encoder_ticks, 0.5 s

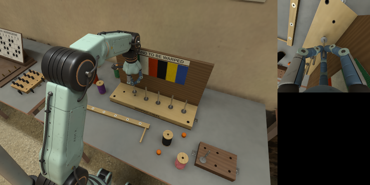R joints -2 17 85 -1 68 2, 498 13 146, -2 -1 -100, 100 0 -2, 3, tips 0 -9 145, 8 5 145, -8 5 145. Torso joints 192. Base. Camera -34 -297 753, 59 31 -75, 42 -90 -4
2028,2246,3018,2037,2821,2075,3,0,-9,145,8,5,145,-8,5,145,192,0,0,2048

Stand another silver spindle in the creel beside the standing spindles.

2028,2249,3024,2037,2813,2075,0,0,-1,141,-3,-1,138,2,-2,138,192,0,0,2048
